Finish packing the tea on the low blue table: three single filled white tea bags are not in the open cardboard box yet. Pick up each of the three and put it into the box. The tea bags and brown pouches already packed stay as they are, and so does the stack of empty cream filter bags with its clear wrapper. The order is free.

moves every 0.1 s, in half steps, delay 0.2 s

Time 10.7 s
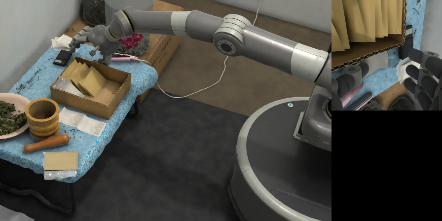C545 R449833651446578530431438538066t500456675i530545678m500545678r470545678e565752582

R553514481
R556514481t500489501
R559514481
R559514481t500488500
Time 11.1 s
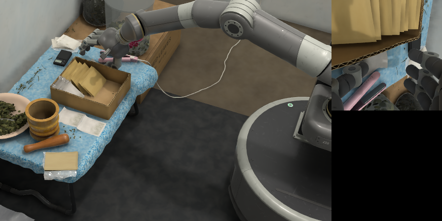C545 R459833647445578530432437538066t500456676i530545678m500545678r470545678e567734581

R559514481
R556514481t500488500
R553516484t500488500
R547516484t500488500
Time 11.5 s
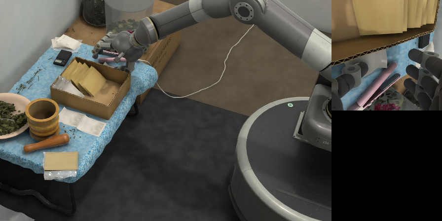C545 R471833643445578530432437538068t500454676i530545678m500545678r470545678e572721582

R543516486
R536516487
R529514489t500487500
R520504494
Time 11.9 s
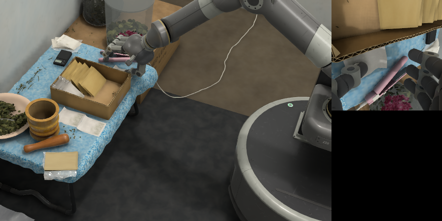C545 R480833640445578530432438538068t500454676i530545678m500545678r470545678e577713584

R508494497497500497500
R501486499494498489500t500490501
R499480499491498483500t500495501
R497484500486498476500t500504500
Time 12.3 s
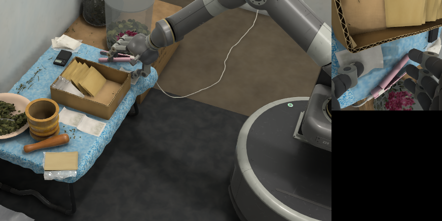C545 R484831639447580529430440539077t500445676i530545678m500545678r470545678e580710584

R499494501485496469500t500509500
R499500501483496468500t500510500
R499500501483496468500
R499500501485496467500
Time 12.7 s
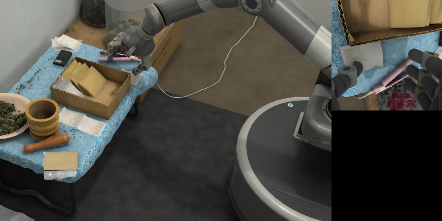C545 R484828639463591519419458542075t500447676i530545678m500545678r470545678e576712579

R497500500486496468500
R499502501486496471500
R497504503486498474500
R493502505489498479500
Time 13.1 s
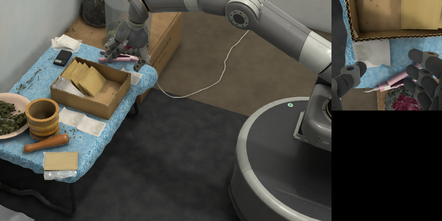C545 R484827639485599508411483542070t500452676i530545678m500545678r470545678e570725581

R490502502492498485500
hold
hold
hold
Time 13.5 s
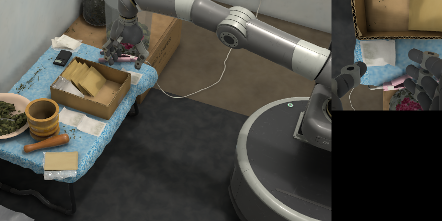C545 R485827638499600501409499541070t500452676i530545678m500545678r470545678e567747586

hold
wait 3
R494504503
hold
R493502505
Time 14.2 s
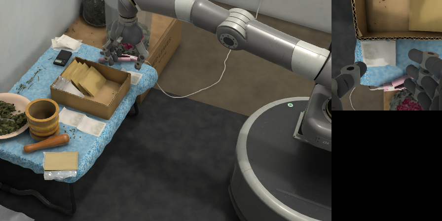C545 R485827638499600501409499542070t500452676i530545678m500545678r470545678e567749587

hold
hold
R493510505503500506500
R490516505505502513500
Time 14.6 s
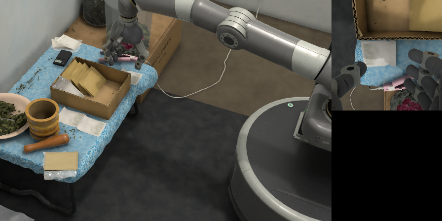C545 R485827638499600501409499542070t500452676i530545678m500545678r470545678e567748586

R487520502508502521500
R486528503512502525500
R487534499511502521500
R492540500508502515500
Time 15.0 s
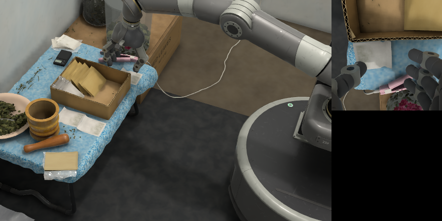C545 R483831639488599505410487542070t500452676i530545678m500545678r470545678e568737584

R493536502
R496524502
R497518503
Rt500501500
